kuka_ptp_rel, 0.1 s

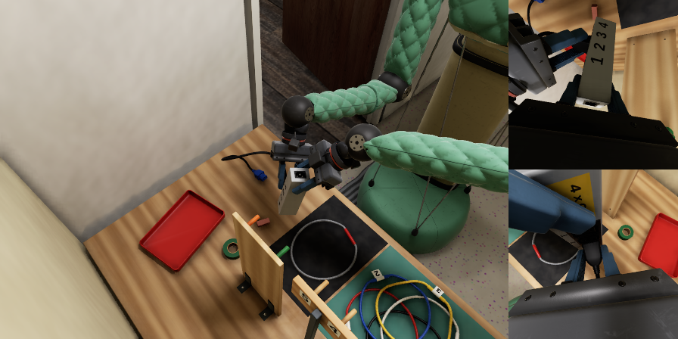R joints 10 -4 9 108 19 -84 127, 785 -229 197, 58 31 -75, 66 -72 22, 29. L joints 81 19 -107 98 -145 40 -117, 804 -187 279, 51 -52 -69, 71 71 -1, 44. Torso joints 913. Camera 1287 131 1170, -41 -40 -82, -65 76 -4

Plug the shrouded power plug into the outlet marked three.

R: PTP_REL {A1 0.00, A2 0.09, A3 0.07, A4 0.26, A5 -0.10, A6 -0.59, A7 0.15}
R: GRIP(20.0)
L: PTP_REL {A1 0.07, A2 -0.28, A3 -0.13, A4 0.11, A5 -1.39, A6 1.85, A7 0.46}
L: GRIP(33.9)
